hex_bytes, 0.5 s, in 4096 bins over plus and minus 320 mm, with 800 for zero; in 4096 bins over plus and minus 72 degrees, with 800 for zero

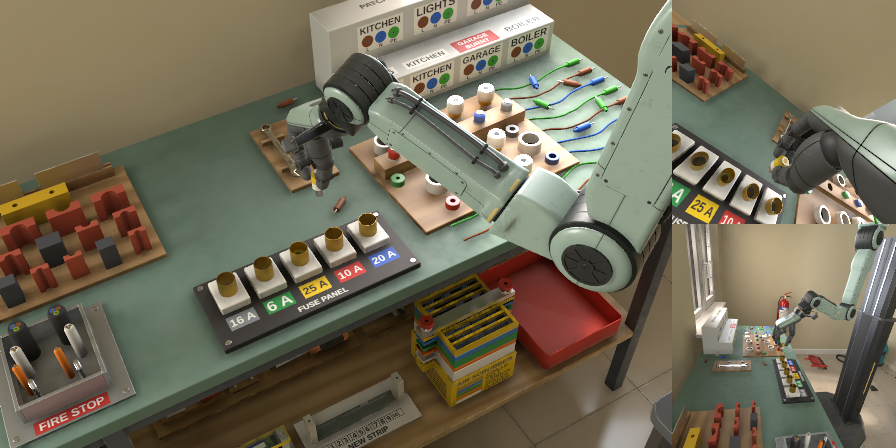R -79 800 895, 1 100 1, -45 -1 89, 13, tips 19 40 148, 31 70 150, 8 73 149, -14 51 67. Base. Camera 975, -4 71 70, 100 6 0

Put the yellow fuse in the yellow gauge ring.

94D76E933804801814FF5800800800800800800800800800800800800800800800
